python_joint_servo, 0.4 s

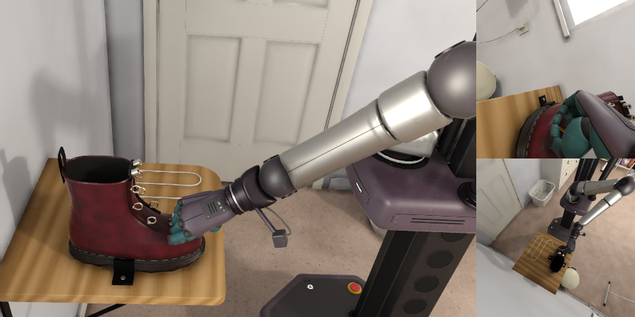R joints -72 56 -49 124 1 -31 13, 514 169 73, 42 -31 -85, 81 55 20, 0, tips 18 37 106, 19 52 108, 7 45 63, -10 42 57, -22 41 52. Torso joints 652. Base. Camera 507 815 748, -10 -80 -59, -99 5 11
arm.servo_j([-1.254, 0.975, -0.847, 2.159, 0.021, -0.549, 0.224])
arm.gripper.move(0.000)
arm.move_thumb(0.018, 0.037, 0.106)
arm.move_index(0.019, 0.052, 0.108)
arm.move_middle(0.007, 0.045, 0.063)
arm.move_ring(-0.010, 0.042, 0.057)
arm.move_little(-0.022, 0.041, 0.052)
torso.move(0.652)
base.move(0.000, 0.000, 0.000)

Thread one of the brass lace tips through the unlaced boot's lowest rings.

arm.servo_j([-1.251, 0.980, -0.848, 2.155, -0.036, -0.542, 0.185])
arm.move_thumb(0.019, 0.041, 0.104)
arm.move_index(0.020, 0.047, 0.105)
arm.move_ring(-0.011, 0.043, 0.056)
arm.move_little(-0.021, 0.041, 0.053)
